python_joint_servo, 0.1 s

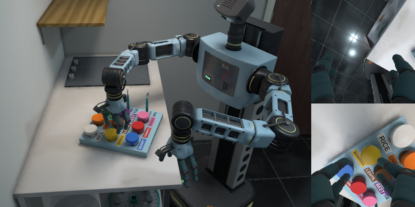R joints 90 15 -79 61 -96 99 -53, 580 -91 932, 0 0 -100, 13 -99 0, 56, tips 19 -36 131, 19 36 131, -19 37 131, -19 -36 131. L joints 88 44 -75 85 -93 104 -50, 532 238 948, 0 0 -100, 0 -100 0, 112, tips 19 66 131, 19 -66 131, -19 -66 131, -19 66 131. Torso joints 610. Base. Camera 988 715 1676, -49 -65 -58, -81 59 2
right.servo_j([1.576, 0.270, -1.379, 1.057, -1.668, 1.736, -0.923])
right.gripper.move(0.056)
right.move_thumb(0.019, -0.036, 0.131)
right.move_index(0.019, 0.036, 0.131)
right.move_middle(-0.019, 0.037, 0.131)
right.move_ring(-0.019, -0.036, 0.131)
left.servo_j([1.537, 0.772, -1.301, 1.487, -1.618, 1.814, -0.864])
left.gripper.move(0.112)
left.move_thumb(0.019, 0.066, 0.131)
left.move_index(0.019, -0.066, 0.131)
left.move_middle(-0.019, -0.066, 0.131)
left.move_ring(-0.019, 0.066, 0.131)
torso.move(0.610)
base.move(0.000, 0.000, 0.000)

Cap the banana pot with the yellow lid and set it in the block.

right.servo_j([1.644, 0.222, -1.340, 1.129, -1.616, 1.822, -0.793])
right.move_ring(-0.019, -0.037, 0.131)
